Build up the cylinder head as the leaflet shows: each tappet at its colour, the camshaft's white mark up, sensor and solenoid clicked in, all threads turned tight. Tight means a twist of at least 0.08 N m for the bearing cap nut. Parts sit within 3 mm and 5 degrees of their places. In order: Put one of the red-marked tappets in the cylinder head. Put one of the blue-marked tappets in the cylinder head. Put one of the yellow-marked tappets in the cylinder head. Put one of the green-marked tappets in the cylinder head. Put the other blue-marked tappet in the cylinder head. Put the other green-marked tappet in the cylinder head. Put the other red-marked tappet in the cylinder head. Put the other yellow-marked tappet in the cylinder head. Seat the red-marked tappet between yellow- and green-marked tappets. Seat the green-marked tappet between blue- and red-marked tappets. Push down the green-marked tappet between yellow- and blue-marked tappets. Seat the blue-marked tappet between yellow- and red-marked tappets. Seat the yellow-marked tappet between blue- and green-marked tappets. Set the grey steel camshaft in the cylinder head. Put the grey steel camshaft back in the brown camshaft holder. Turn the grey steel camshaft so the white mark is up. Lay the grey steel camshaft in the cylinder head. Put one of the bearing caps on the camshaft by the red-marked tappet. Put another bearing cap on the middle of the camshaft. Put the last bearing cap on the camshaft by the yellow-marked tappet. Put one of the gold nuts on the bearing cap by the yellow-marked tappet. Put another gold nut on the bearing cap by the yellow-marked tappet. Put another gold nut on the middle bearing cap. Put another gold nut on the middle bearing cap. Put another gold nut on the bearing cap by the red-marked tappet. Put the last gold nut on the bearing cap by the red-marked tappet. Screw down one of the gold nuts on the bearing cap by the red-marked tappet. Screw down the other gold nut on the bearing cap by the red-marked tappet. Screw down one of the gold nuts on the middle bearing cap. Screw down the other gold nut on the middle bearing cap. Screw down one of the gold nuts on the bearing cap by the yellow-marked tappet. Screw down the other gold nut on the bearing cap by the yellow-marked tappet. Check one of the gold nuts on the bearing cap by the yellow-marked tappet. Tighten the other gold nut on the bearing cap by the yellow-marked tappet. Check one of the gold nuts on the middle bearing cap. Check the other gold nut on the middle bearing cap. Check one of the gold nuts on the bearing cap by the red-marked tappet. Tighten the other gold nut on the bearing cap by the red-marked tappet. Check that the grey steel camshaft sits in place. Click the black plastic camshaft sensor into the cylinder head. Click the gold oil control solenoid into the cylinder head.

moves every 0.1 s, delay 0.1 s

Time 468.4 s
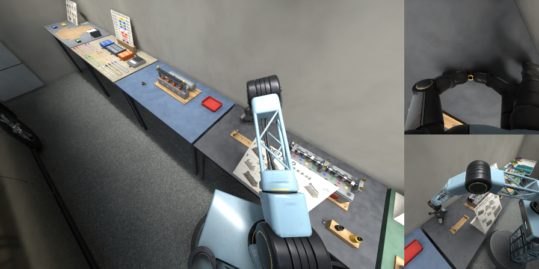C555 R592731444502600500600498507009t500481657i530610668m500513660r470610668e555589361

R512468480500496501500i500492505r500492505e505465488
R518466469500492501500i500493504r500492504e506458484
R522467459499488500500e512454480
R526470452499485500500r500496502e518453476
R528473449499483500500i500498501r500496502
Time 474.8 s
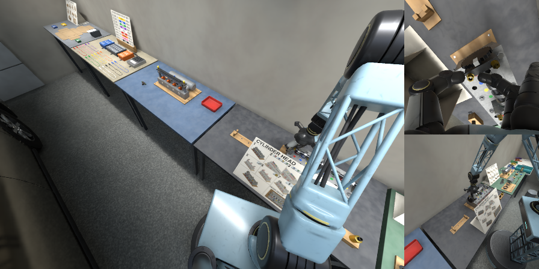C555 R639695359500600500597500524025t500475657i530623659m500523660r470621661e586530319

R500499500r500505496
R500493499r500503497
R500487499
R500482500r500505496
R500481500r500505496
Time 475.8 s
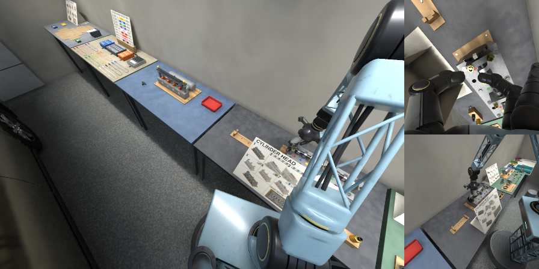C555 R639685359500600500597500524025t500475657i530624657m500523660r470624657e582525313

hold
Rt500500501
Rt500493508m500508507
Rt500474519m500528518
Rt500449520m500546519
Rt500444511m500551510
Rt500461501m500535501
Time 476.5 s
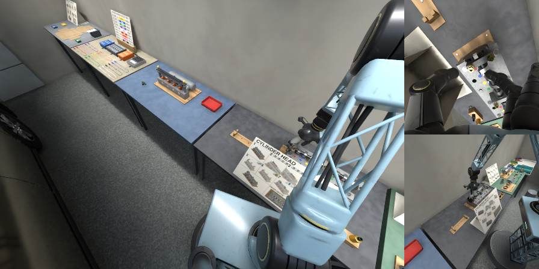C555 R639685359500600500597500524077t500450676i530624657m500550678r470625657e582525314

Rt500478496m500522497
Rt500491497
Rt500495498
R500499500500499500500t500500499m500499499
R500496499500493500500t500504499m500496499
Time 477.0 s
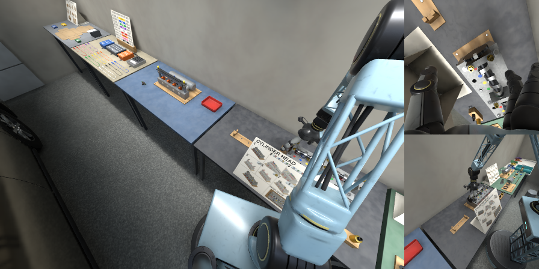C555 R639685359500600500597500524152t500409677i530624657m500590678r470625657e582525313

R500494499500486500500m500496499e499496495
R500495498500482500500t500504499m500495500e501496495
R500497499500482500500t500504499m500494500e505497494
R500499500500482500500t500504500m500494500
R500499500500482500500t500504500m500495500
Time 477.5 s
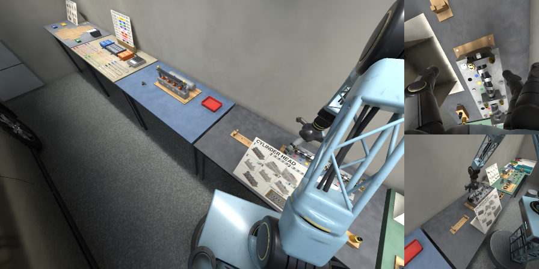C555 R639683359500600500588500547144t500415676i530624657m500582678r470625657e583524311

R500499500500482500500t500503500m500495500
R500499500500482500500t500503500m500495500
R500499499500482500500t500503500m500495500
R500499499500482500500t500504500m500495500
R500500500500482500500t500504500m500495500
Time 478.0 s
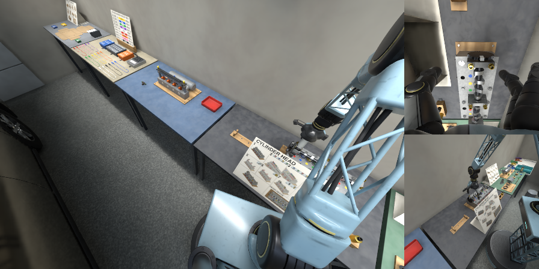C555 R638682359500600500567500574131t500420676i530624657m500574678r470625657e586522308

R500500500500482500500t500504500m500495500
R500499500500482500500t500504500m500495500
R500499499500482500500t500504500m500494500
R500500500500482500500t500504499m500494500
R500500500500482500500t500504499m500494500
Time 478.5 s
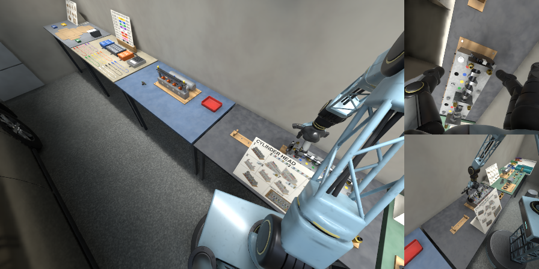C555 R638682359500600500537500593117t500426676i530624657m500566678r470625657e590522305

R500499500500482500500t500504500m500494500
R500499499500482500500t500504500m500494500
R500500499500482500500t500505500m500494500
R500501500500482500500t500505500m500494500
R500500500500482500500t500505500m500495500
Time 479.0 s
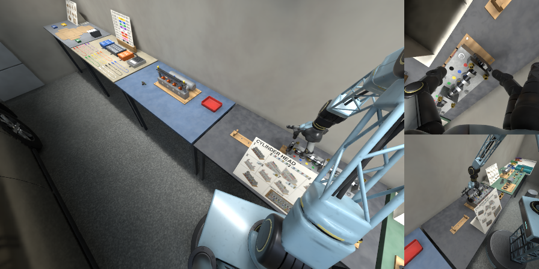C555 R638682358500600500503500600102t500432676i530624657m500557678r470625657e593521302

R500500500500482500500t500505500m500495500
R500500500500482500500t500505500m500495500
R501500500500483500500t500505500m500495500
R500500500500482500500t500506500m500495500
R500501499500482500500t500505500m500495500
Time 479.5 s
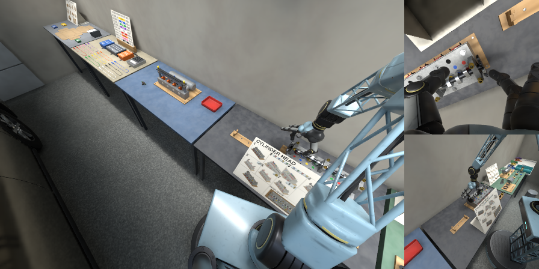C555 R638682358500600500469500595088t500438676i530624657m500549678r470625657e597521300

R500501499500482500500t500505500m500495500
R500500500500482500500t500504500m500495500
R500500500500482500500t500505500m500495500
R500500500500482500500t500505500m500495500
R500500500500482500500t500505500m500495500
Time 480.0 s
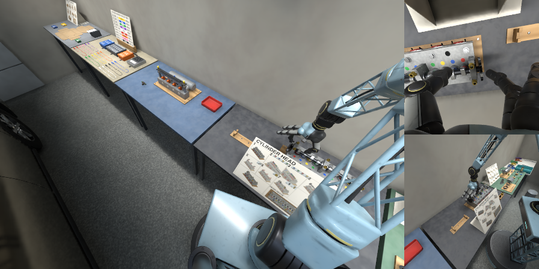C555 R638682358500600500438500579074t500445676i530624657m500542678r470625657e601522298

R500500500500482500500t500505500m500495500
R500501500500482500500t500505500m500495500
R500501500500482500500t500505500m500495500
R500500500500482500500t500505500m500495500
R500500499500482500500t500505500m500495500
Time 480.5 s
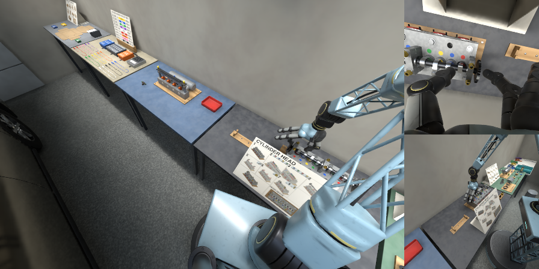C555 R638683358500600500415500553060t500452676i530624657m500535678r470625657e604522295

R500501500500482500500t500505500m500495500
R500501500500482500500t500505500m500495500
R500500500500482500500t500505500m500495500
R500500499500483500500t500505500m500495500
R500501500500482500500t500505500m500496500
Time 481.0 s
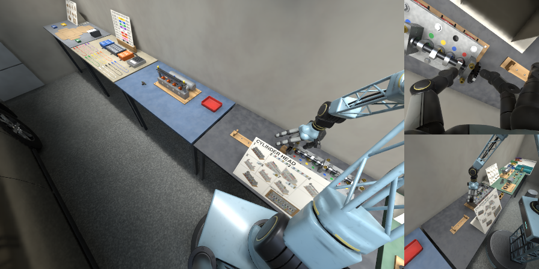C555 R638683358500600500402500520046t500458676i530624657m500527678r470625657e608523293

R500501500500482500500t500505500m500496500
R500500500500482500500t500505500m500496500
R500500500500482500500t500505500m500496500
R500500500500482500500t500505500m500496500
R500500500500482500500t500505500m500496500
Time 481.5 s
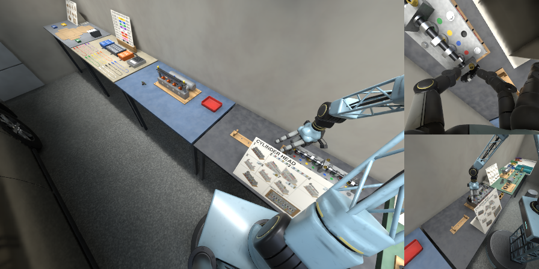C555 R638683358500600500401500486033t500465676i530624657m500521678r470625657e612524290

R500500499500482500500t500505500m500496500
R500501499500482500500t500505500m500495500
R500501500500482501500t500505500m500495500
R500501500500482500500t500505500m500495500
R500501500500482500500t500505500m500495500
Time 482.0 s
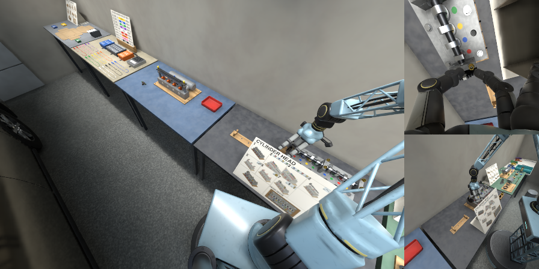C555 R638683358500600500412500453019t500472676i530624657m500515678r470625657e617525287

R500501500500482500500t500505500m500495500
R500500500500482500500t500505500m500495500
R500501500500482500500t500505500
R500501500500482500500t500505500e505502497
R500502500500482500500t500505500
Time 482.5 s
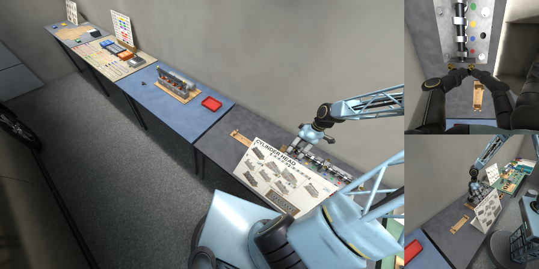C555 R638684358500600500433500425005t500479676i530624657m500508678r470625657e621526285

R499504500500484500500t500505500
R500507499500487500500t500505500
R500505500500493500500t500505500
Rt500505500
Rt500505500
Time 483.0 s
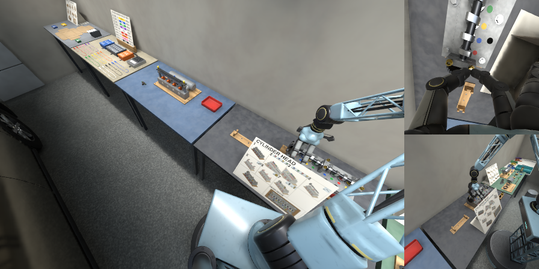C555 R638686358500600500455500411000t500486676i530624657m500507678r470625657e624529284

R500500500500500500500t500504499m500494498r500499501
R500501500i500496504r500494505
R500506500t500503498i500494505r500493506
R500510500i500494505r500492506
R500511500i500495504m500494498r500492506
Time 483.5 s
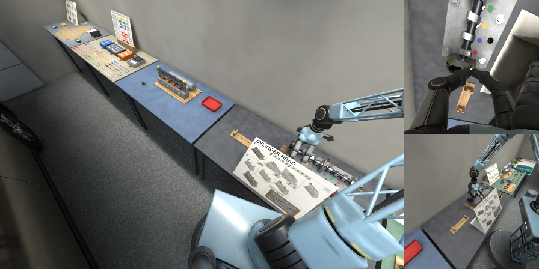C555 R638687358500600500455500411000t500488676i530621660m500507678r470620661e624529285

R501512500i500495504m500496499r500493505
R501512501t500503499i500495504
Rt500507497i500497502m500490497r500498501
Rt500509497i500499500m500488497r500501500
hold
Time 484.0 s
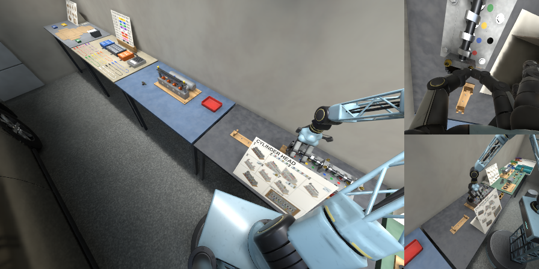C555 R638688359500600500455500411000t500488676i530614666m500506675r470611667e625530286

R501511501500504500500t500510496i500499500m500486496
R501511501500522500500i500499501m500485495r500501499
R501511502501542500500t500511496m500484495r500502498
R501511502501551500500t500512495i500498501m500483494r500501499
R501511502500553500500i500498501m500482494r500498501
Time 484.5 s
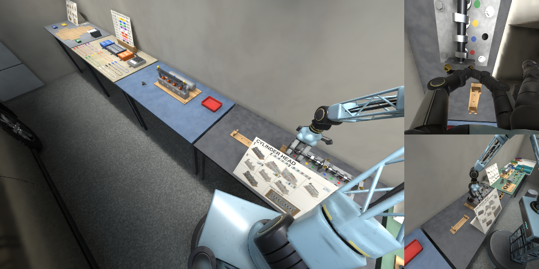C555 R638688359500600500429500429000t500488675i530613666m500506675r470614666e621528288

R501511502500553500500t500513495i500498501m500481493r500496503
R501511502500553500500t500514494i500499501m500480492r500496503
R502511502500553500500i500498502m500479492r500496502
R502511502500554500500t500515493i500498502m500478491r500498501
R502511501500555500500t500516493i500497502m500477490r500498501e479502523
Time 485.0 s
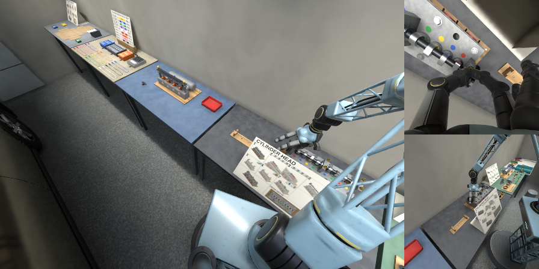C555 R638688359500600500402500520000t500488675i530610668m500505675r470610668e611525296

R502511501500555500500t500517492m500477489r500498501
R502511501500555500500m500476489
R502510500500556500500t500518491i500498501m500475488r500498502
R502510500499556500500t500519491i500498501m500474487r500498501
R502511500499555500500i500498501m500473486r500497502
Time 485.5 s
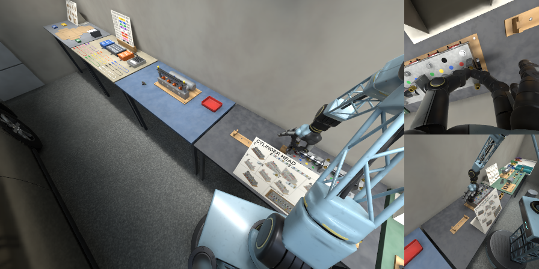C555 R638688359500600501467499594000t500488675i530607670m500505675r470607670e599525305

R501510499500555500500t500520490i500498501m500472485
R501510499500555500500t500521490i500498501m500471485r500498501
R501510499499555500500t500521489i500498501m500470484r500498501
R500510499499555500500t500522489i500498501m500469483r500498501
R499510499500554500500i500497501m500468482r500498501e480510522
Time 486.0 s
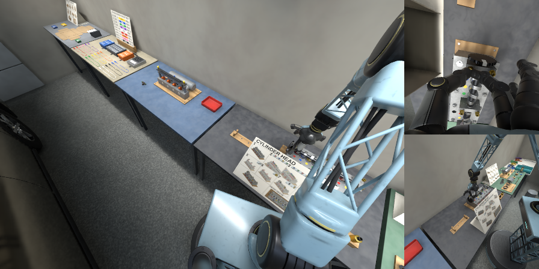C555 R639688359500600500564500577000t500488675i530604672m500505675r470603672e588526313

R499510499500553500500t500523488i500497502m500467482r500498501e480511522
R499510499500552500500t500524488m500466481r500497501e480512521
R498510500500552501500t500524487i500498501m500465480
R498510500500551501500t500525487i500498501m500465479r500498501
R498511500499550500500t500526486i500498501m500464478r500498501
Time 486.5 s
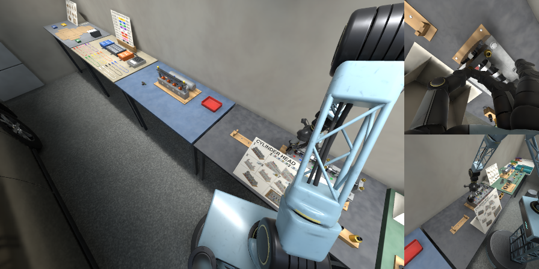C555 R639688359500600501599500488000t500489675i530600674m500505675r470600674e576529321

R498511501499551500500i500498501m500463478
R498511501500551501500t500527485i500498501m500462476r500498501
R498510501500549501500i500497501m500461476r500498501
R498511502500548500500t500528484m500460475r500497501e479520521
R498511502499548500500i500498501
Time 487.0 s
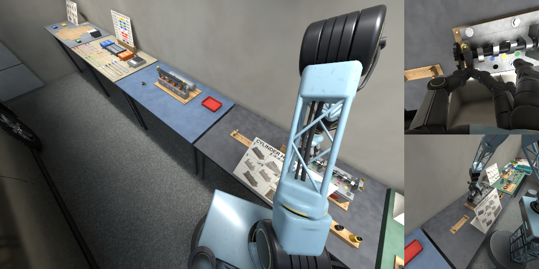C555 R639688358500600501548501413000t500489675i530597675m500505675r470598675e565535329

R498510502499547500500i500499501r500498501
R498511502500547501500
R498511502500547500500
R498511503500546500500i500499500
R498510503500536500500
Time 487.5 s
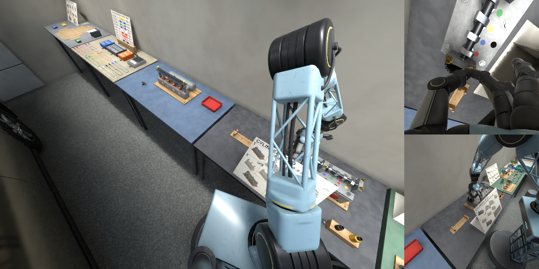C555 R639688358500600500463500407000t500489675i530595676m500505675r470595676e554543337

R499510502500517501500e494513510
Re499509507
R499510502500500500500
hold
hold
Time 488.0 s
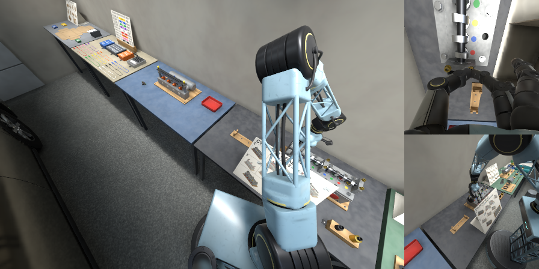C555 R639688358500600500435500424000t500489675i530594676m500505675r470595676e550547340

R499503502
R499496502500497501500
R500495501500481500500m500461475
R501497499500464500500m500460474
R501499499500456500500
